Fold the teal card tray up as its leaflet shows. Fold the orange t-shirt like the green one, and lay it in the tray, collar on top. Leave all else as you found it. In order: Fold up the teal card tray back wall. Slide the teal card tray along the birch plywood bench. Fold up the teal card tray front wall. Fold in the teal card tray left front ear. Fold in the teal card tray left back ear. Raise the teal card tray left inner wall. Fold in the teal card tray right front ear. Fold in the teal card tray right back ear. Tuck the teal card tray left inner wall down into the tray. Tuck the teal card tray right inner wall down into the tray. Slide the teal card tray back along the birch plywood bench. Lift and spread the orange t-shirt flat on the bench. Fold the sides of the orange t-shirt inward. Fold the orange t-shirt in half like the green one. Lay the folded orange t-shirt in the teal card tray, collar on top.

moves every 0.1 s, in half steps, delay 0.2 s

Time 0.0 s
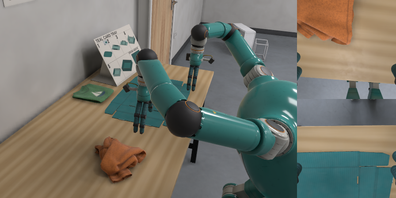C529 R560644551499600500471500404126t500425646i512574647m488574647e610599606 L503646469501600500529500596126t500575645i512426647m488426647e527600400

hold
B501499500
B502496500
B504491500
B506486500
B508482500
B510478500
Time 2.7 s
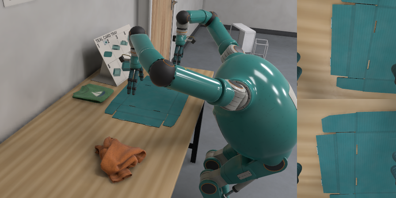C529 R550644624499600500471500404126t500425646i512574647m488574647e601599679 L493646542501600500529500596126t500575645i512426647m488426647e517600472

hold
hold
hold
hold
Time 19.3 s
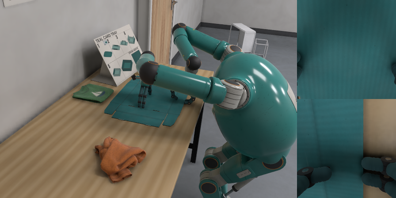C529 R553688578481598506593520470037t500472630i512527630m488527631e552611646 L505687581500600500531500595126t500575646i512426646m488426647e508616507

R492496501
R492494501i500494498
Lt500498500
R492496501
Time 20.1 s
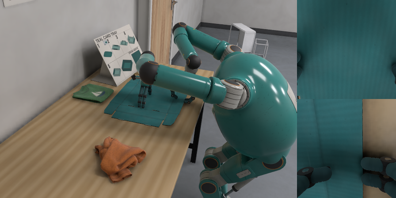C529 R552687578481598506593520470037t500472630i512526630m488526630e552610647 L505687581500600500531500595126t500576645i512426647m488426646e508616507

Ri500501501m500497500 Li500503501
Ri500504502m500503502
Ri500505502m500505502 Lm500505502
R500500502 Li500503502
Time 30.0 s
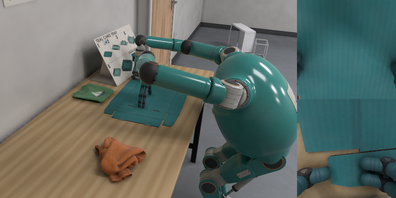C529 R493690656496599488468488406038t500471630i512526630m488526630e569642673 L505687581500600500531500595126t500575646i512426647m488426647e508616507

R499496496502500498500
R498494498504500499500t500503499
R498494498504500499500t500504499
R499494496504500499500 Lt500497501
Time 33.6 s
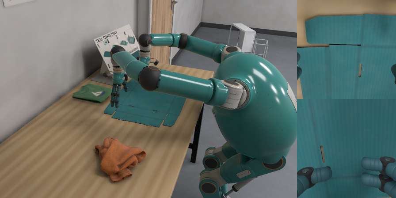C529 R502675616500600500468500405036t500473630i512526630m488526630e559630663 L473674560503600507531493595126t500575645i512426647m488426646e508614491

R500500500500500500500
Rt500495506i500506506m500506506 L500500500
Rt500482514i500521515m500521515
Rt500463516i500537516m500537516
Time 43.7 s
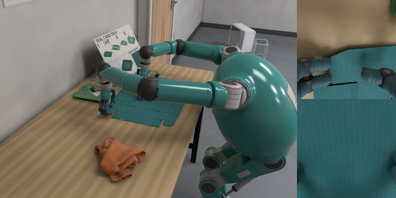C529 R503686600499600499468499405126t500425646i512574647m488574647e554637656 L459689551505599515530485594037t500527630i512473631m488473631e507624488

hold
L503498508498502500500
Ri500498501 L503494508496502501500i500506499m500505499
L503494508496500501500
Rt500505502m500497501 L503494508496500501500
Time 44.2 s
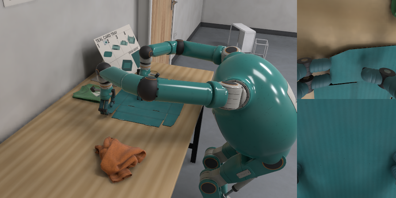C529 R503686600499600499468499405126t500425646i512574646m488574647e554637656 L459688551505599514531485594037t500527629i512473630m488473631e507624489

L503494510496500501500i500506498m500505498
L503492510494502501500
L503492510494502501500
L503492510494500501500
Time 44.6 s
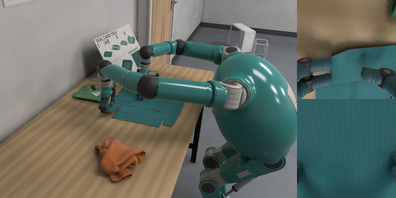C529 R503686600499600499468499405126t500425646i512574646m488574646e554637656 L459687551503599510530489595037t500527629i512473631m488473631e507622490

L505492511494500501500
Ri500499501 L505494511494500501500
hold
L503500508
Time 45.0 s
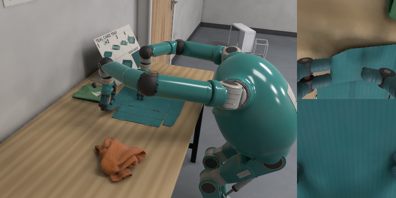C529 R503686600499600499468499405126t500425645i512574646m488574646e554637656 L459685551502600505531495595036t500527629i512474630m488474630e507621493

hold
Rm500498502
hold
L503498508498502500500
L505496511496502501500m500504499
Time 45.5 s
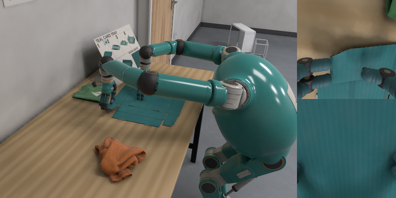C529 R503686600499600499468499405126t500425645i512574647m488574647e554637656 L459684551501600503531497595036t500527629i512474630m488474630e507620493

L504494513494500501500i500505499
Rm500498500 L504494513494500501500
L504494513494500501500
L504494513494502501500
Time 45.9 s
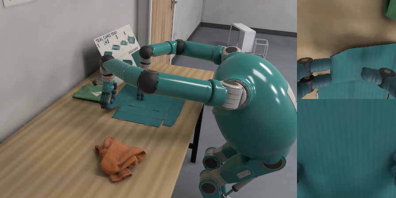C529 R503686600499600499468499405126t500425646i512574647m488574647e554637656 L459683552500600500531500595036t500527630i512474631m488474630e507619495

L504494513494502501500
L504496513494500501500i500505498
L504496513494500501500
L504496513494500501500
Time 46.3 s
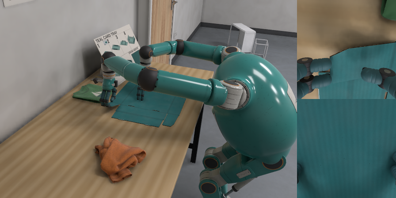C529 R503686600499600499468499405126t500425646i512574647m488574647e554637656 L460681553499600495531505595037t500527629i512473631m488473631e507618498

L504496513494500501500
L504496513494502501500
hold
hold
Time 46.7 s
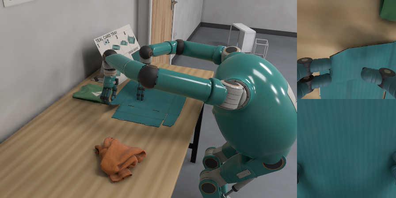C529 R503686600499600499468499405126t500425646i512574647m488574647e554637656 L460679554497599490530510595037t500527629i512473631m488473631e507617501

hold
L503502510498500500500
L504498513494500501500
Ri500499500 L506496515492500501500
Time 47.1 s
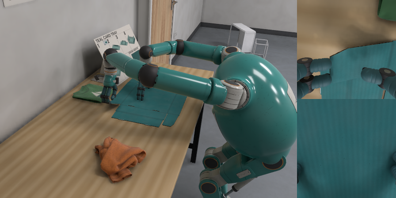C529 R503686600499600499468499405126t500425646i512574647m488574647e554637656 L460678554496599488531512594037t500527629i512473631m488473631e508616502

L506496515492500501500
L506496515494502501500
Rt500504502 L506498515494502501500
L504498515492500501500
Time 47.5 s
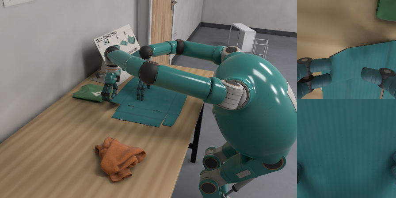C529 R503686600499600499468499405126t500425646i512574646m488574647e554637656 L460676556495598482530519593037t500527629i512473630m488473631e508615506

L504500515492500501500i500506498
L505502511496500501500
Ri500500501
Rt500504501
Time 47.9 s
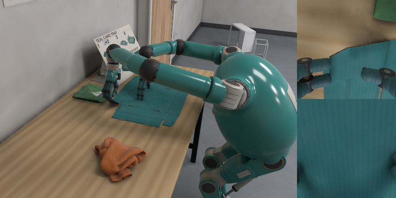C529 R503686600499600499468499405126t500425646i512574646m488574647e554637656 L461675557493597477530524592037t500527629i512473630m488473631e509614510

hold
hold
L501504504
Ri500499500 L500500502
Rm500499501 L500498498
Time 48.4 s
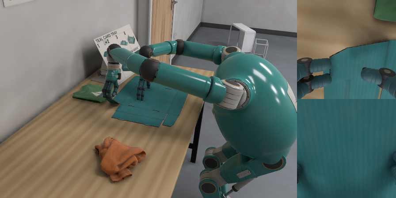C529 R503686600499600499468499405126t500425645i512574647m488574647e554637656 L461675557493597476530525592037t500527629i512473630m488473630e509614511

L499496496
Ri500499500 L497496494i500503500
L495494493i500499501m500498501
Li500496502m500497501
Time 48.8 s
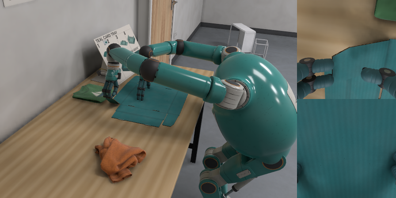C529 R503686600499600499468499405126t500425645i512574647m488574647e554637656 L461674557493597477530524592033t500527629i512477629m488477630e509614510

L498500498i500495501m500496501
Rm500498500
hold
hold
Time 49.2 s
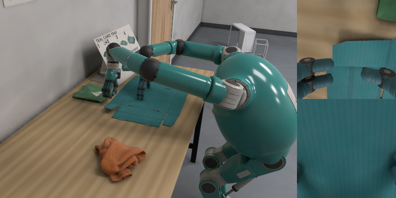C529 R503686600499600499468499405126t500425645i512574646m488574647e554637656 L461673556493597477530524592035t500527630i512476630m488475630e509613509

hold
L498502500
Ri500498501 L496504499
Rm500497501
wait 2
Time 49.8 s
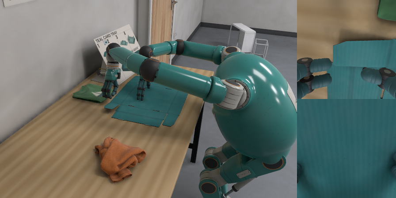C529 R503687600499600499468499405126t500425645i512574646m488574646e554637656 L460673555493597477530524592036t500527629i512473630m488473631e509613509

R500508500m500498502 L495500489503512496500
R500500500e498490498 L491500477507524493500
R500492498 L488500468509528493500
R501488496m500497501 L490500468507528493500
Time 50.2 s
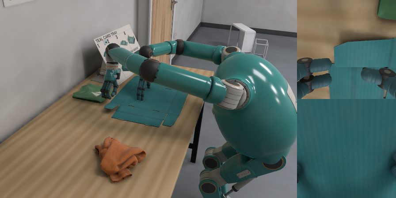C529 R503686600500600499468499405126t500425645i512574646m488574646e553637656 L460673554493597479536522590037t500527629i512473630m488473631e509613508

R502490488t500499500i500500501m500499500 L492500471507528493500
R501496478t500497499i500501500m500501499 L492500473507530491500
R500500472 L490500470507530491500
R500500472t500498499m500502499 L490500470507528493500
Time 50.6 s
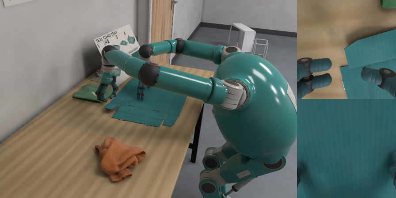C529 R503684598500600500468500405126t500428646i512573647m488572648e553635655 L458673547495599486556515582037t500527629i512473630m488473631e508614499

R500500472 L494502481507528495500
R499500474 L497506490505532495500
R501500474 L499508492503532494500
R502500472 L499508492503532494500
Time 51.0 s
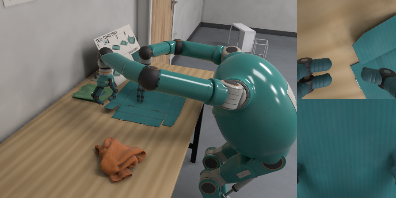C529 R503684592500600500468500405126t500425645i512574647m488574647e550635651 L456673543498600492573507567037t500527629i512473630m488473631e508615493

R500502472 L499508494503532494500
R499502474 L499508494503532494500
R500504484 L499508494503532494500
R501506494 L501508492505532495500e499500494
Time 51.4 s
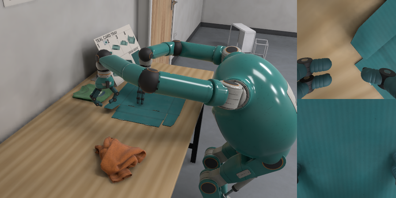C529 R503685586500600500468500405126t500425645i512574647m488574647e548635646 L456675541500600494588503548037t500527629i512473630m488473631e508617491

R500508500 L501508492505532495500
R500508500 L499508494503532494500
R500508500 L499510492503534494500
R500506498 L499508494503534494500
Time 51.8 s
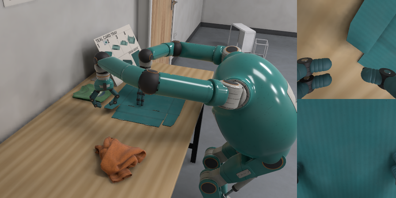C529 R503686584500600500468500405126t500425645i512574647m488574647e547636645 L456677539503600497597498525037t500527629i512473630m488473631e508617490

R500508498 L499506492503532494500
R500510498i500500499 L501508494505530495500
R500512500 L501514496503526496500
R498516498 L500520500500520498500
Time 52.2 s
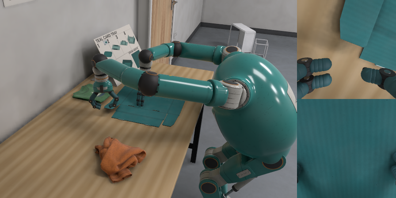C529 R503686584500600499468499405126t500425645i512574647m488574647e548637645 L456678538507600498600493500037t500527629i512473630m488473631e507619490

R498518498 L501522504500518498500
R500520500t500501501 L501522504503516496500
R500520500t500502501m500501500 L500522502501516496500
Ri500501500 L500522502500516498500
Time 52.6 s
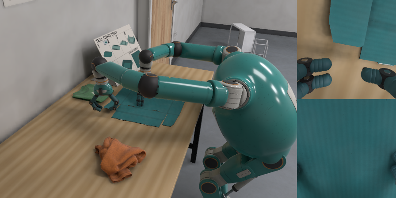C529 R503687584499600498468498405126t500423645i512573646m488573647e548637645 L457682538508600498598491484037t500527629i512473630m488473631e507622490

L502522502500518498500
Rt500503502 L502522502500516498500
Rm500501500 L500514502500510498500
hold
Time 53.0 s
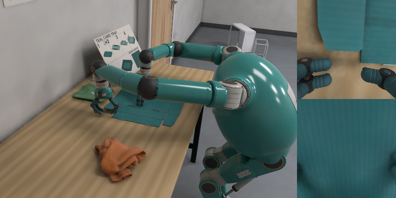C529 R503687584499600499468498405126t500424645i512574646m488574647e548637645 L457687538510599497595490471037t500527629i512473630m488473631e507624490

Ri500501500
Rt500503501m500502499
Rt500504501 L498502500
L499506504
L501510508
L503512510
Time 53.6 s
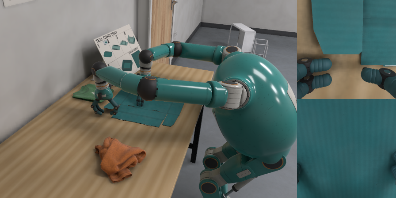C529 R503687584499600499468499405126t500424645i512574646m488574647e548637645 L458688539510599497594489469037t500527629i512473630m488473631e506625491

Ri500500501 L505510511
L504506513
L502502514
L502502516
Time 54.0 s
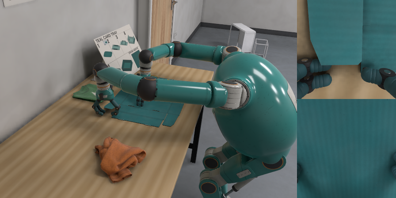C529 R503687584499600499468499405126t500424645i512574647m488574646e548637645 L459690541510599497594489469037t500527629i512473630m488473631e506626492

Rt500504502 L504502517
Rm500501500 L502500514
L502500514
L502502516
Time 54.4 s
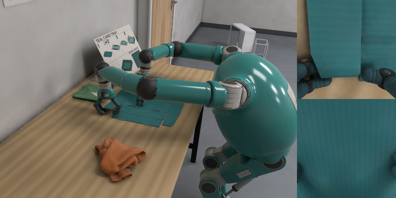C529 R503687584500600499468499405126t500424645i512574647m488574646e548637645 L460690544510599497594489469037t500527629i512473630m488473631e506626493

Rt500505502i500500499 L504502517
Rt500505501 L504502517
L502502514
Ri500499500 L501500510501500504500
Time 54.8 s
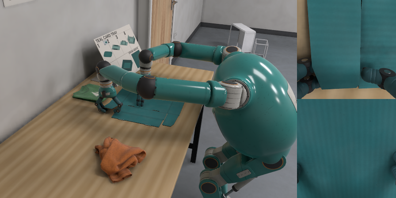C529 R503687584500600499468499405126t500424645i512574647m488574647e548637645 L461690548510599497594489469037t500527629i512473630m488473631e506626496

Rt500505502 L501498506503500508500
L500498502505500509500
L500500502505500509500
L500500502503500508500
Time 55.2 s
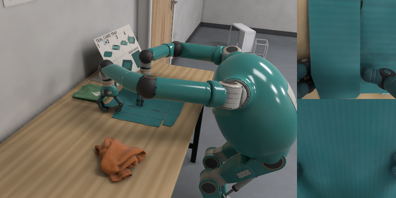C529 R503687584499600499468499405126t500424645i512574646m488574647e548637645 L462689550506600498595493469037t500527629i512473630m488473631e506626495

L499498504503500510500
Rt500506503 L499498504503500510500
L499500504503500508500
L499500504503500508500e504488486
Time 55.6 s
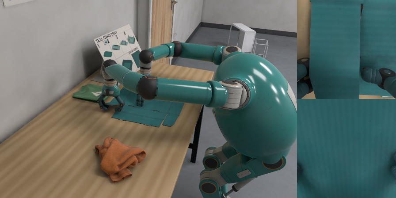C529 R503687584499600499468499405126t500424645i512574646m488574647e548637645 L462689551499600501595501469037t500527629i512473630m488473631e506624491

Ri500499501 L497500504503500510500i500501500
L497498504503500510500
Ri500498501 L500500502505500509500
Ri500498501 L497500504505500509500
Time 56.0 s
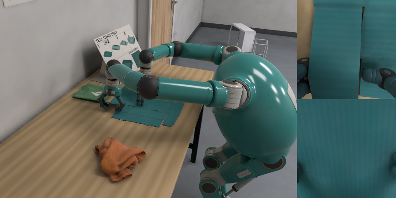C529 R503687584499600499468499405126t500425646i512575646m488574647e548637645 L462688552491600503595509469037t500527629i512473630m488473631e507622488

L497500504503500508500
L499500504503500510500
Ri500498501m500500499 L500500502503500510500
Rm500500499
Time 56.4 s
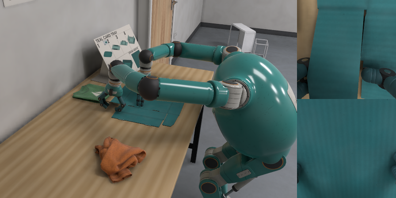C529 R503687584499600499468499405126t500425645i512574646m488574647e548637645 L461688553485599506594516469037t500527629i512474631m488473631e508622486

Rm500500501
Rm500500501
Rt500506502
Ri500497501
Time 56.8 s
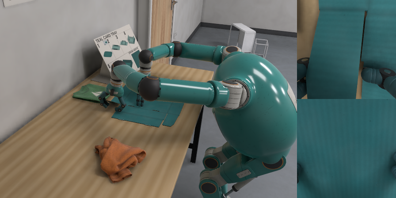C529 R503687584500600499468499405126t500425645i512575646m488574646e548637645 L462688553481598507593520470037t500527629i512473631m488473631e508621484

L502500500502500502500
L504498499501500504500
L506496497501500504500i500501500
Rt500507503 L506496497501500504500
